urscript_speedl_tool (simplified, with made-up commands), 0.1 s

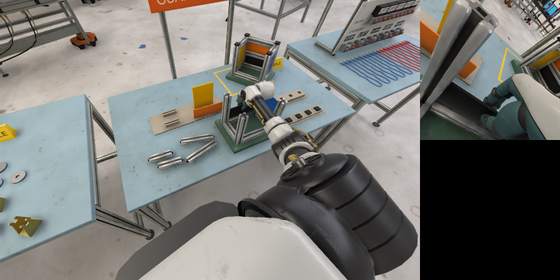R 172 653 675, 1 100 6, -39 -5 92, 1, tips 15 37 124, 24 53 126, 7 54 125, -10 43 56, -21 39 53. Base. Head -35 55. Camera 766, 0 82 57, 100 0 0

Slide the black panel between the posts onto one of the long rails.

speedl(in_tool([-0.004, 0.000, 0.033, 0.00, 0.00, 0.00]), a=5)
rq_move(255)
set_thumb([0.000, 0.000, 0.000])
set_index([0.000, 0.000, 0.000])
set_middle([0.000, 0.000, 0.000])
set_ring([0.000, 0.000, 0.000])
set_little([0.000, 0.000, 0.000])
set_base([0.000, 0.000, 0.00])
set_head([0.00, 0.00])
